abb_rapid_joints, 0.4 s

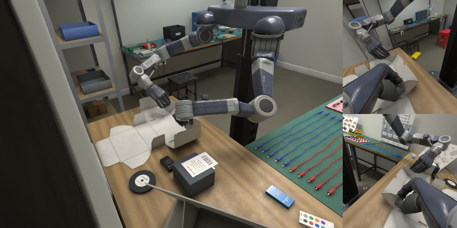R joints 39 68 -87 68 118 -86 -63, 429 -107 75, -41 8 -91, -9 99 12, 0, tips 17 42 124, 21 54 125, 6 52 124, -13 49 121, -28 51 109. L joints 36 56 -66 67 99 -101 -61, 431 123 76, -41 -7 -91, 10 99 -12, 0, tips 16 -39 123, 21 -51 126, 3 -50 123, -13 -48 121, -27 -49 110. Torso joints 541. Base. Camera 879 787 637, -39 -75 -54, -86 51 -7
T_ROB_R: MoveAbsJ [38.7,67.8,-87.2,68.1,117.7,-86.1,-62.8], vmax, fine, tool0;
T_ROB_R: g_MoveTo 0.0;
T_ROB_R: Set_thumb [16.8,41.5,123.7];
T_ROB_R: Set_index [20.5,53.5,125.1];
T_ROB_R: Set_middle [6.5,51.8,124.2];
T_ROB_R: Set_ring [-12.7,49.0,120.7];
T_ROB_R: Set_little [-27.7,50.9,109.2];
T_ROB_L: MoveAbsJ [36.2,55.9,-66.1,66.8,98.8,-100.5,-60.7], vmax, fine, tool0;
T_ROB_L: g_MoveTo 0.0;
T_ROB_L: Set_thumb [15.9,-39.4,123.3];
T_ROB_L: Set_index [21.0,-51.4,125.7];
T_ROB_L: Set_middle [3.1,-49.9,123.4];
T_ROB_L: Set_ring [-12.5,-47.7,121.2];
T_ROB_L: Set_little [-27.4,-49.5,109.6];
Set_torso [541.2];
Set_base [0.0,0.0,0.0];

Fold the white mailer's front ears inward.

T_ROB_R: MoveAbsJ [28.3,68.3,-85.7,50.3,122.4,-96.6,-64.1], vmax, fine, tool0;
T_ROB_R: Set_thumb [21.2,80.9,98.3];
T_ROB_R: Set_index [19.4,29.4,112.5];
T_ROB_R: Set_middle [5.2,40.9,118.5];
T_ROB_R: Set_ring [-11.8,45.4,119.0];
T_ROB_R: Set_little [-27.6,50.9,109.2];
T_ROB_L: MoveAbsJ [26.7,59.8,-64.7,48.7,103.2,-106.9,-62.7], vmax, fine, tool0;
T_ROB_L: Set_thumb [21.9,-78.2,99.4];
T_ROB_L: Set_index [17.9,-25.3,111.7];
T_ROB_L: Set_middle [4.7,-42.9,119.4];
T_ROB_L: Set_ring [-11.4,-42.3,118.8];
T_ROB_L: Set_little [-27.5,-49.4,109.6];
Set_base [-0.1,0.0,0.0];
